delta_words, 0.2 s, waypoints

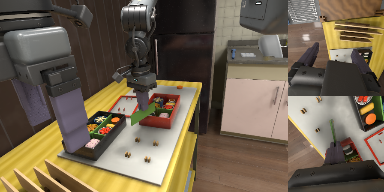R -27 302 577, 0 100 0, -75 0 66, 3. L -131 128 209, 0 100 0, -78 0 62, 94. Base. Camera 1279, -3 41 91, 100 8 0

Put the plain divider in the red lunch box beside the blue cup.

R right 42 down 4 away 86 ccw 12 open 1 L away 1 tipaway 0 B500500500
